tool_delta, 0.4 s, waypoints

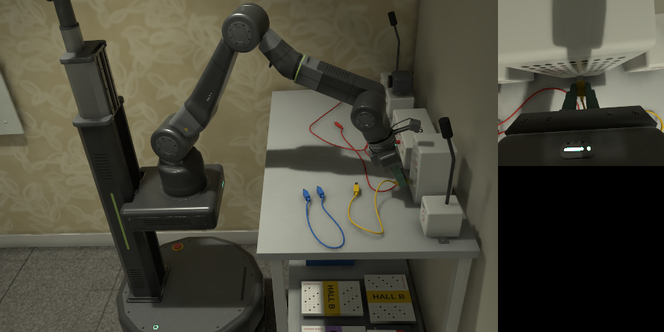R 327 795 1075, 41 91 -4, -9 -1 -100, 15. Base. Camera 843, -5 55 83, 100 9 0

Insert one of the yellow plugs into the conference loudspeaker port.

R504500502500500500491
